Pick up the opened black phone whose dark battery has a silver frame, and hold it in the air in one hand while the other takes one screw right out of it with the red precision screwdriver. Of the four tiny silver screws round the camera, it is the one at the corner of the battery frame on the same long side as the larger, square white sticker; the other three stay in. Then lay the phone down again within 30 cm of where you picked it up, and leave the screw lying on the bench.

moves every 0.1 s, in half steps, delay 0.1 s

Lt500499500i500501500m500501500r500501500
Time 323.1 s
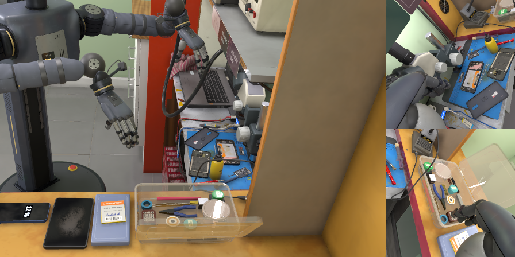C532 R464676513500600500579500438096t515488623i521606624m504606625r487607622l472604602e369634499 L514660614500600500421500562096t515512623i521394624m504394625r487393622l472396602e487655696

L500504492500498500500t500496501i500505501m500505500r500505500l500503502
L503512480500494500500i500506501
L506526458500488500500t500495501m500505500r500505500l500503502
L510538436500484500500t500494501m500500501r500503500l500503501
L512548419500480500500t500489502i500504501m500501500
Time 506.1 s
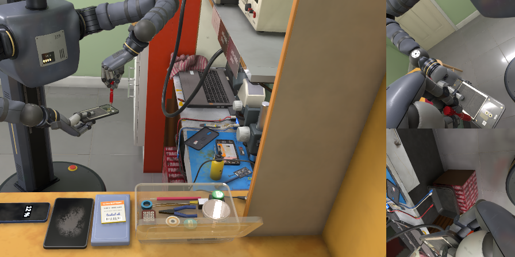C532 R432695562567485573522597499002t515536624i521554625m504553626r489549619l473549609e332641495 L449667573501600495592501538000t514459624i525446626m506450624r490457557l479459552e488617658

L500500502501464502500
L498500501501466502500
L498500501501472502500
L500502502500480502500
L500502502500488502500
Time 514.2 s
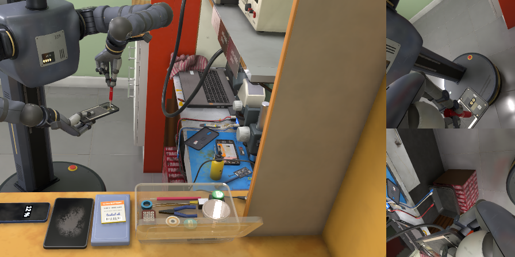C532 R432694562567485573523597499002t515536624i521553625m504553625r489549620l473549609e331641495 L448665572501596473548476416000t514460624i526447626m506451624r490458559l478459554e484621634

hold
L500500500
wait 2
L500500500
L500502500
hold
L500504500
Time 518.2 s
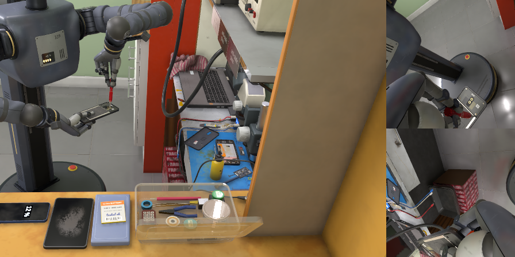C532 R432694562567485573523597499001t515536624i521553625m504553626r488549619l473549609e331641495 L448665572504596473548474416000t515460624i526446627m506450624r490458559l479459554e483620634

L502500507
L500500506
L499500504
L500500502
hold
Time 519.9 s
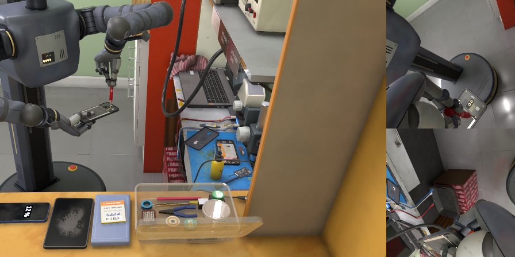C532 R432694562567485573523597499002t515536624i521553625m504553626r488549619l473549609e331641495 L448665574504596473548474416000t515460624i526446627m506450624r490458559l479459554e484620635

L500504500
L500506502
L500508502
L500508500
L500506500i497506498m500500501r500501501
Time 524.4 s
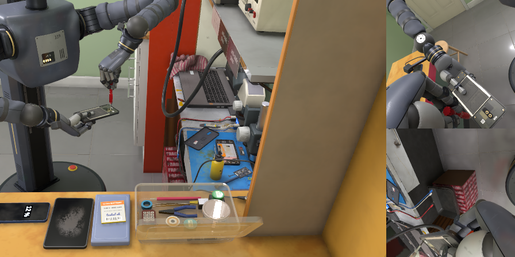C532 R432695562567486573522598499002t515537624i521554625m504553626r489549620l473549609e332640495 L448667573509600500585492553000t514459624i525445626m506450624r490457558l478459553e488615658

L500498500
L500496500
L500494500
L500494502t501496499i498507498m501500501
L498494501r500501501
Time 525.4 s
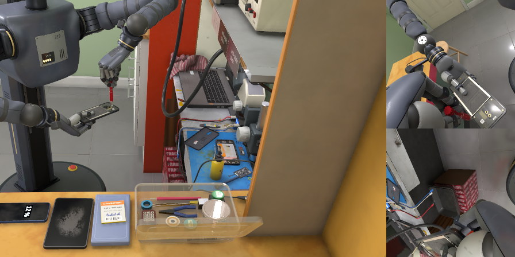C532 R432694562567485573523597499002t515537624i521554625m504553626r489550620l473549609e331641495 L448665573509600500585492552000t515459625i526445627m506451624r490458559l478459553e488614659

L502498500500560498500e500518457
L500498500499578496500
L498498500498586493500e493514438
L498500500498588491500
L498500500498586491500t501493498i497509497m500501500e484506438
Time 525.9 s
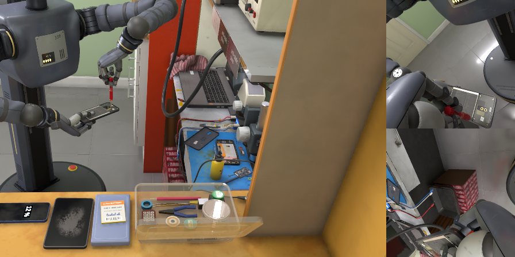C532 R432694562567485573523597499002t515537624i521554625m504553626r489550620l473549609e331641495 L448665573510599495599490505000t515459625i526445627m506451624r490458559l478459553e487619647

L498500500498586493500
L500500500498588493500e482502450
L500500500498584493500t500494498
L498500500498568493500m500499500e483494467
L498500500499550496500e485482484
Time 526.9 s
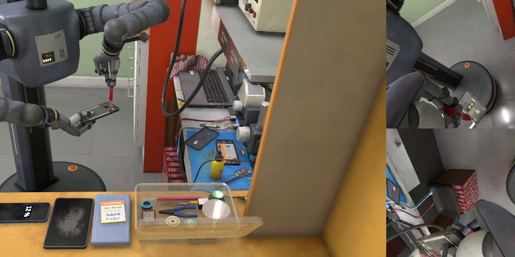C532 R432694562567485573523597499002t515537624i521554625m504553626r489550620l473549609e331641495 L448665573506598481546481413000t515459624i526445627m506451624r490458559l478459554e480616630

hold
hold
L499500504
hold
L501498502
hold
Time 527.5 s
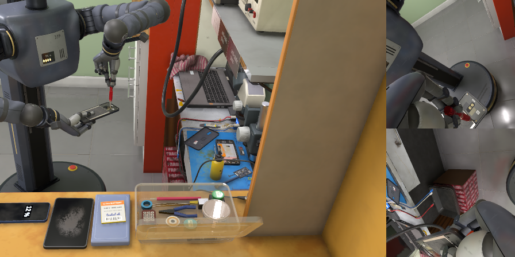C532 R432694562567485573523597499002t515537624i521554625m504553626r489550620l473549609e331641495 L447665573505598481546481414000t515459624i525445627m506451624r490458559l478459554e481617631

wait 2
L498500501
L498502501
hold
L502502500
L502504500
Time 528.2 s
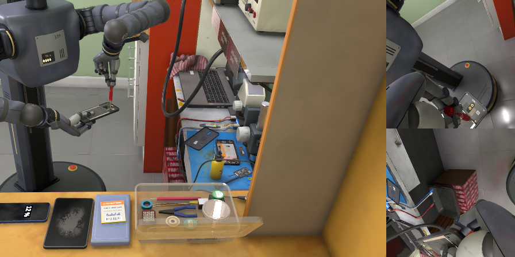C532 R432694562567485573523597499002t515537624i521554625m504553626r489550620l473549609e331641495 L447665573505598481546481414000t515459624i525445627m506451624r490458559l478459554e481617631

L500506500
L498508501
L500508502
L500506500
L500506500
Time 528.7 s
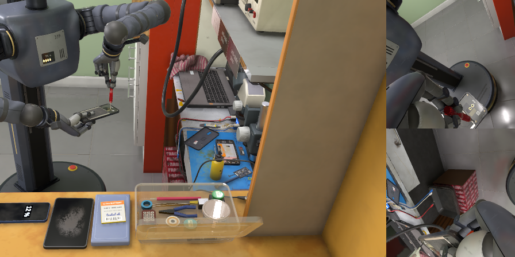C532 R432695562567485573522597499002t515537624i521554625m504553626r489550620l473549609e332641495 L447667573505598481546481413000t515459624i525445627m506451624r490458559l478459554e481618631

Rt502529486m501495498 Lt501494498
Lt501493498
Lt501492498i497509497m500500501r500500499l501500499
hold
Lr500499498
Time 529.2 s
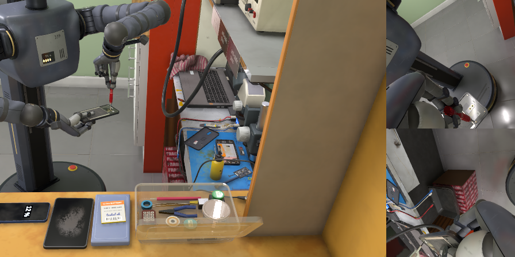C532 R432695562567486573522598499002t515537624i521554625m504553626r489549620l473549609e332640495 L447667573505598481546481413000t515459624i525445627m506451624r490458559l478459554e481618631

hold
hold
L500502498500496500500
L500502498501488502500
L500502498503478505500
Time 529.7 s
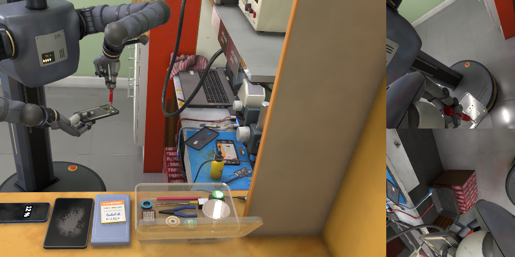C532 R432695562567486573522598499002t515537624i521554625m504553626r489549620l473549609e332640495 L448667573506598481548481414000t515459624i525446627m506451624r490458558l479459553e481618631

L501502496503470505500e502500507
L503502497503466505500
L502500499505464505500
L502500499505464505500
L501502496503464505500e507500514
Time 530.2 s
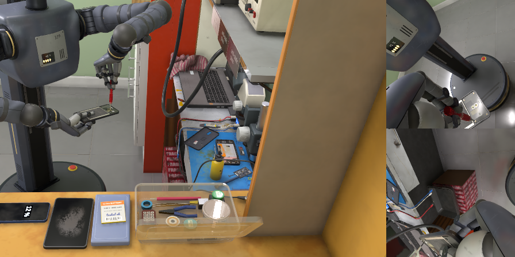C532 R432695562567486573522598499002t515537624i521554625m504553626r489549620l473549609e332640495 L448667573506599487571487431000t515459625i525446627m506451624r490458558l479459553e482619633

L501502496503464503500
L501502496505464503500
L500502498503462505500
L502502500501462504500e508498525
L501502502501468502500t503493498m500502499
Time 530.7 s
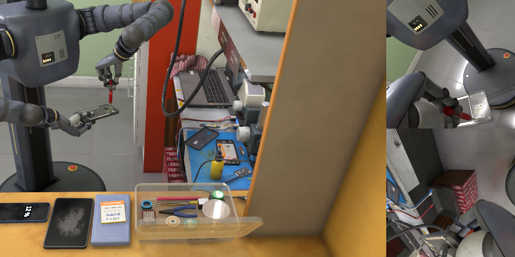C532 R432695562567486573522597499002t515537624i521554625m504553626r489549620l473549609e332640495 L448667572506599491590491458000t513459624i525447626m506450625r490458558l479459553e484619637

L500500502501476502500
L500500500500484502500
hold
hold
Lt503494498i498506498
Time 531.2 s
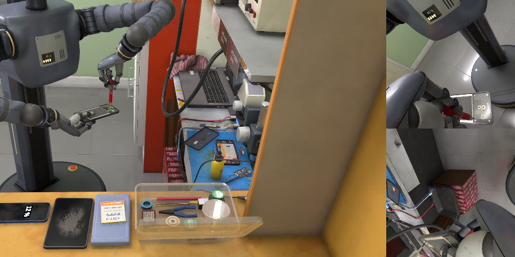C532 R432694562567485573522597499002t515536624i521554625m504553626r489549620l473549609e332641495 L448667572506600493596493473000t514459624i525447626m505451625r490458558l479459553e485619641

Lt503495498i498505498m501501499r500500501
Ll500500501
L500498500r500501501
L500496502t501495499i497507498
L500494502
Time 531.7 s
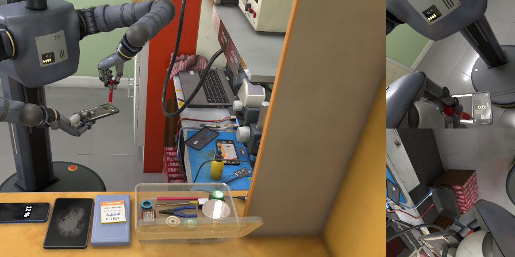C532 R432694562567485573523597499002t515536624i521554625m504553626r489549620l473549609e332641495 L448667572505600493596493473000t515459624i526446627m506451624r490458559l478459553e485619641

L500492500
L500492500
L498492501m500499500r500500501
L498492501
L500488502
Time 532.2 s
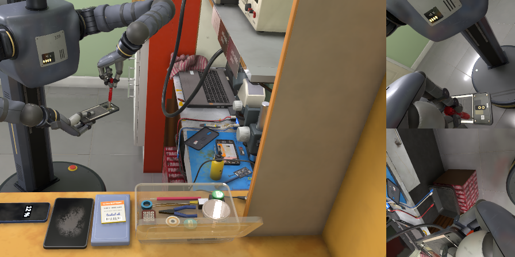C532 R432694562567485573523597499001t515537624i521554625m504553626r489549620l473549609e331641495 L448665572506600493596493473000t515459625i526445627m506451624r490459559l478459554e485618641

L500484502
L498478501
L498474501e494482499
L498474501
L498478501
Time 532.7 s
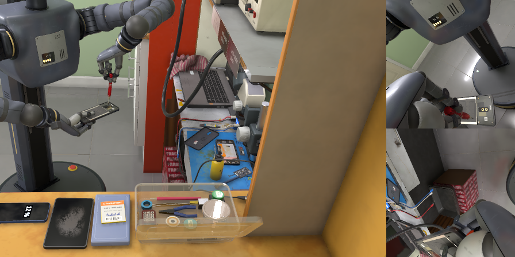C532 R432694562567485573523597499001t515537624i521554625m504553626r489550620l473549609e331641495 L448660572506600493596493473000t515459625i525445627m506451624r490458560l478459554e485616641

L500488500
L500494500
hold
hold
L501498502
L506494508500492500500
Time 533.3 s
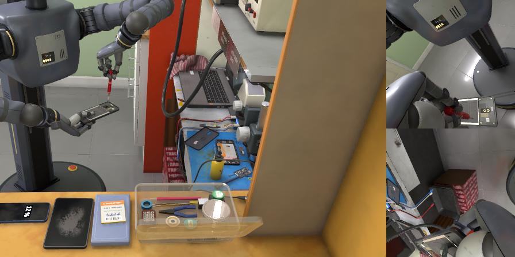C532 R432694562567485573523597499001t515537624i521554625m504553626r489550620l473549609e331641495 L448657572506600493596493473000t515459625i525445627m506451624r490458560l478459554e484614641

L512490517500484500500
L523482531500470502500
L533478541497458503500e513492580
L535482542497452503500e509490587
R501498502 L533488539499448504500e506496584
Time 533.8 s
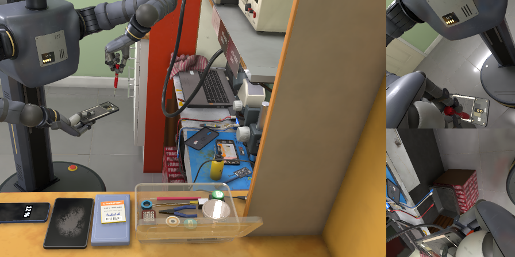C532 R432694562567485573523597499001t515537624i521554625m504553626r489550620l473549609e331641495 L454653579506600493600494498000t515459625i525445627m506451624r490458560l478459554e486613653

R510500502502502500500 L533494535499448504500e502500581
R520502503501506502500 L532498531500448502500
R535504509501512504500 L530498530500448502500
R552506513502518507500t502529487r500495497 L530500530500446502500t499494498m500499501
R567508519504524509500 L532500531500446502500e488502571
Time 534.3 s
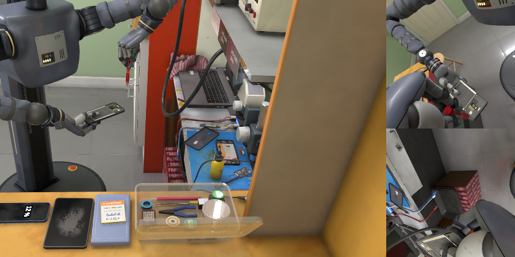C532 R438695563572486568520598499001t515537624i521554625m504553626r489550620l473549609e338639494 L462652588506600495589497546000t515459625i525445627m506451624r490458560l478459554e487613674

R579508522506526510500 L532500531499448504500e485500568
R583508521506528510500 L530498530499448504500
R585510521505530512500 L530500530500448502500
R585510523505530512500 L529500532500448502500
R587508524505530512500 L529498532500446502500
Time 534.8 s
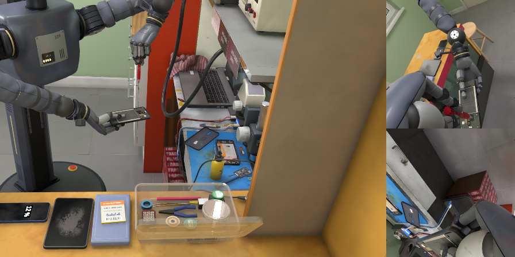C532 R461698568588491547511599500001t515537624i521554625m504553626r488549620l473549609e369631500 L470652596505600498556499583000t514459624i525445627m506451624r490458560l478459554e483615692

R587508522503530511500 L530498530500446502500e477504552
R587508522503530511500 L530500530500448502500
R583508523506528510500e577500563 L530498530500448502500
R582508520508526510500e558522548 L530498530500446502500
R576512517512524511500e547536536 L530500528500446502500
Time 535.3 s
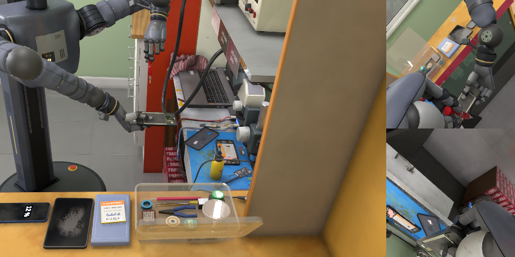C532 R485701573598498521501600503001t515537624i521554625m504553626r488549620l473549609e396627517 L479652605503600499509501600000t514459624i525445627m506451624r490458560l478459554e478618706

R571514514514520512500e539538532 L528500528501448502500
R563516512517516513500e531540526 L528498530501448502500
R558516508520514511500e525542523 L530500530500448502500
R556516508520512511500e523534524 L528500530500450502500
R554518505520512511500e524530529 L524498527500454502500
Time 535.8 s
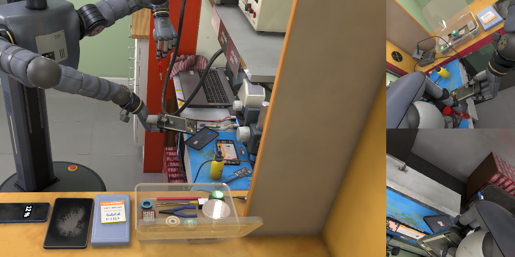C532 R503706576600508505491598518001t515537624i521554625m504553626r488549620l473549609e406637526 L487653613501600500461501592000t514459624i525445627m506451624r490458560l478459554e473620714

R554518505520512511500e523532531 L518498519500464502500
R552518507522512510500e521534530 L512500511500476500500e502506499
R548514506522512510500e518536527 L505500505e505508497
R540512504522512510500e513542522 Le502506499
R532506504525512506500e505542514 L500498500500500500500t501494498
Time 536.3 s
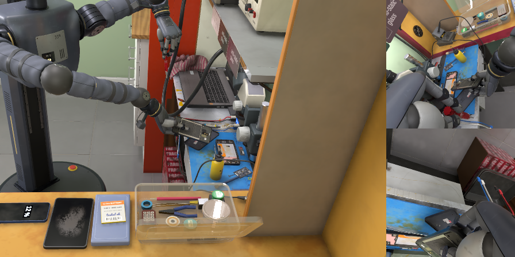C532 R517711577598518496485591539001t515537624i521554625m504553626r488549620l473549609e412646534 L491652617500600500440500580000t514459624i525445627m506451624r490458560l478459554e473623715

R522502501526512504500e500544506
R515498500526512504500e492544498
R511498499528512505500e492544498
R509494498528512503500e492544498
R509494498526512502500e492538500
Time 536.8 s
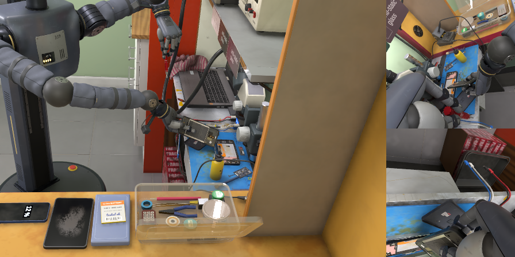C532 R523712577596525490486577562001t515537624i521554625m504553626r488549620l473549609e412657536 L491652617500600500440500580000t514459624i525445627m506451624r490458560l478459554e473623715

R506496500526512502500e494528500
R508494500526514502500
R509494498528514503500
R509494498528512503500
R507496498528512503500
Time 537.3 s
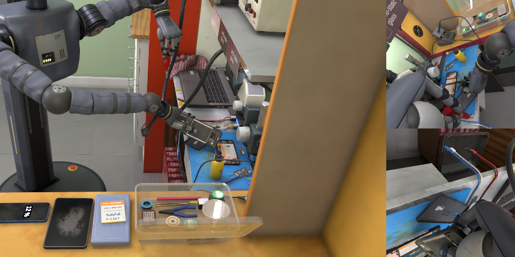C532 R525711576594531486493559581001t515537624i521554625m504553626r488549620l473549609e411665537 L491652617500600500440500580000t514459624i525445627m506451624r490458560l478459554e473623715

R506494500526512502500e500508502
R504496499526512502500
R505496497527512500500
R501498494527514499500
R500498494527514499500
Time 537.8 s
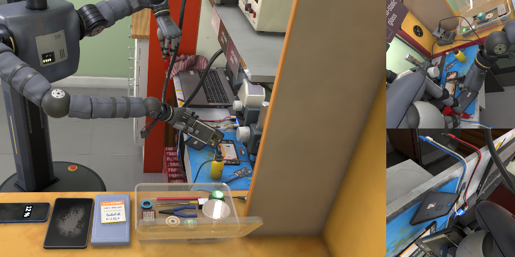C532 R527710576591537484502536593001t515537624i521554625m504553626r488549620l473549609e410669537 L491652617500600500440500580000t514459624i525445627m506451624r490458560l478459554e473623715

R499498496527512499500
R501498496528512497500
R501500496528512497500
R499498496527512499500e491512494
R499498496527514499500
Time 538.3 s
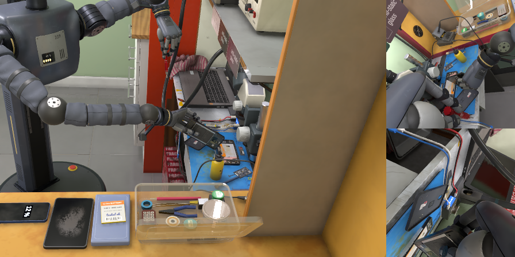C532 R527710574590540483514511598001t516537624i521554625m504552626r488549620l473549609e407675536 L491652617500600500440500580000t514459624i525445627m506451624r490458560l478459554e473623715

R499498496528514497500
R499498496528512497500
R499498496527512499500
R499498496527512499500
R499498496525512498500t501528487m500495497r501495497
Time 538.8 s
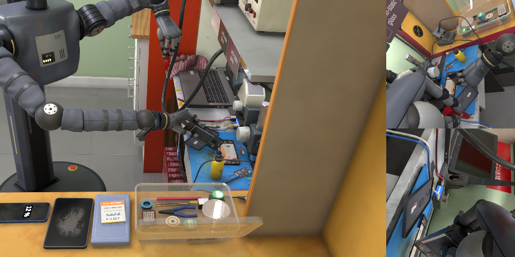C532 R527710573588544483526485596001t516537624i521554625m504552626r488549620l473549609e404680536 L491652617500600500440500580000t514459624i525445627m506451624r490458560l478459554e473623715

R499500496521510497500
R501498496519510499500
R500500498513506499500
R499498498509504498500
R498500500
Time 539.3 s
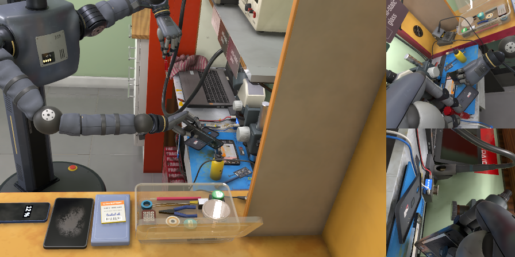C532 R527711572588546484533469589001t515537624i521553625m504552625r488549619l473549609e402686538 L491652617500600500440500580000t514459624i525445627m506451624r490458560l478459554e473623715

hold
hold
R498498500504502501500
R499498498508504500500
R499498496515508500500 Lt502495498m501500500
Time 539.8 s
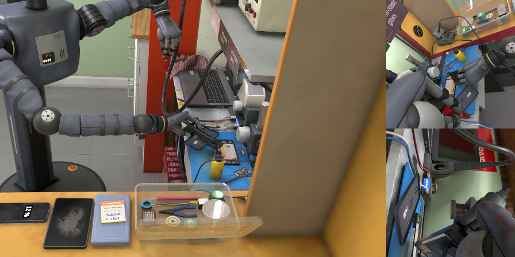C532 R527710572587546484534466587001t515537624i521553625m504552625r488549619l473549609e401687538 L491652617500600500440500580000t514459624i525445627m506451624r490458560l478459554e473623715

R499498498520510501500
R499496496525512500500
R500496494525512500500
R497498495525512500500
R497500495525512500500
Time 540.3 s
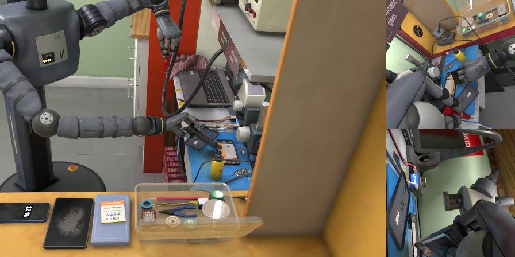C532 R527710571585550485543449575001t515537624i521553625m504552625r488549619l473549609e400689539 L491652617500600500440500580000t516459624i525445627m506451624r490458560l478459554e473623715

R497502495525512498500
R499500498524510496500
R497504497522510495500e484544541
R497506497520510495500
R497506497520510495500
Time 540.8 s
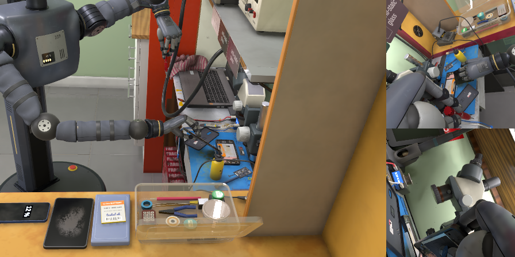C532 R526711570585551488548433557001t515537624i521553625m504552625r488549619l473549609e396698545 L491652617500600500440500580000t516459624i525445627m506451624r490458560l478459554e473623715

R496506499522508495500e487536550
R497504497522508495500
R497504497520510495500e490524547 Lt499494498
R496504499520510495500
R496502499514506495500
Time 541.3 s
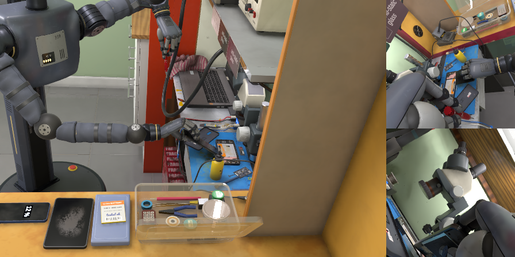C532 R525713569586549491549422538001t515537624i521553625m504552625r488549619l473549609e393706558 L491652617500600500440500580000t516459624i525445627m506451624r490458560l478459554e473623715

Re497502503
hold
Rt500529487m500496498r501496498e500496484
hold
Re500496485
